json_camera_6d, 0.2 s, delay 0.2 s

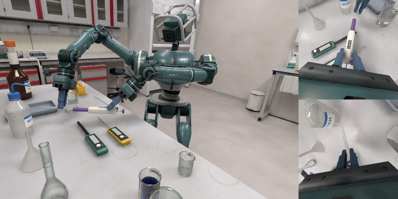R -367 27 686, -11 99 -4, -13 2 99, 11. L -161 30 683, -73 68 4, -4 -11 99, 27. Camera 372, 5 -93 -35
{"right": {"position": [-0.367, 0.027, 0.686], "rotation": [-0.985, -0.113, -0.130, -0.134, 0.022, 0.991], "gripper": 0.011}, "left": {"position": [-0.161, 0.030, 0.683], "rotation": [-0.684, -0.722, -0.105, -0.041, -0.106, 0.994], "gripper": 0.027}}

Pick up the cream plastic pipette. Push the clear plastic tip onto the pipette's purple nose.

{"right": {"position": [-0.348, 0.030, 0.682], "rotation": [-0.993, -0.110, -0.044, -0.049, 0.043, 0.998], "gripper": 0.000}, "left": {"position": [-0.160, 0.029, 0.683], "rotation": [-0.682, -0.724, -0.105, -0.042, -0.105, 0.994], "gripper": 0.000}}
